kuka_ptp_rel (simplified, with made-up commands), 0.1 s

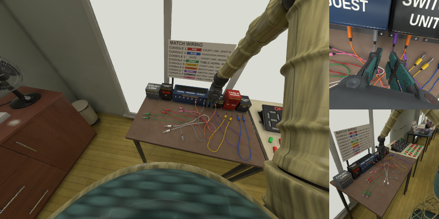R joints 132 7 -4 101 -3 -31 13, 753 -312 91, -1 0 -100, -32 -95 0, 21. Torso joints 630. Base. Camera 129 3 697, 67 4 -74, 6 -100 0

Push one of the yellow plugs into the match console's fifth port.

PTP_REL {A1 0.33, A2 1.68, A3 -1.69, A4 0.72, A5 0.10, A6 0.53, A7 -0.11}
GRIP(60.5)
